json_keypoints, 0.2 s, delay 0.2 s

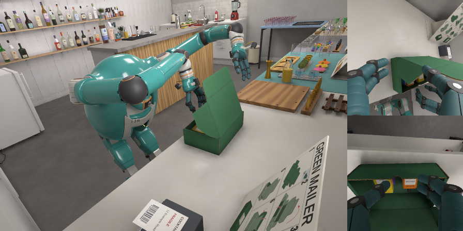R 415 130 907, 30 7 -95, -20 98 1, 52, tips 0 -38 145, 12 31 146, -12 31 146. L 515 325 1022, 49 -51 -71, -2 -82 57, 65, tips 0 42 145, 12 -40 146, -12 -40 147. Base. Camera 974 -503 1326, -67 58 -47, 69 72 -11
{"right": {"points": [380.0, 121.2, 1021.0, 422.7, 94.5, 906.3, 408.1, 165.0, 907.1], "thumb": [0.0, -37.7, 145.2], "index": [11.5, 31.4, 146.1], "middle": [-11.5, 31.4, 146.3]}, "left": {"points": [456.9, 385.3, 1107.4, 514.7, 289.8, 1046.3, 516.1, 359.3, 997.8], "thumb": [0.0, 41.5, 145.4], "index": [11.5, -40.3, 146.2], "middle": [-11.5, -40.3, 146.5]}, "base": [0.0, 0.0, 0.000]}

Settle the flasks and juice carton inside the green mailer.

{"right": {"points": [415.7, 141.4, 1016.6, 454.2, 112.9, 900.5, 439.2, 185.2, 901.3], "thumb": [0.0, -35.7, 145.2], "index": [11.5, 35.4, 146.1], "middle": [-11.5, 35.5, 146.3]}, "left": {"points": [456.9, 385.2, 1107.6, 514.6, 289.4, 1046.7, 516.1, 359.4, 997.8], "thumb": [0.0, 41.9, 145.4], "index": [11.5, -40.6, 146.2], "middle": [-11.5, -40.8, 146.5]}, "base": [0.0, -0.1, 0.000]}
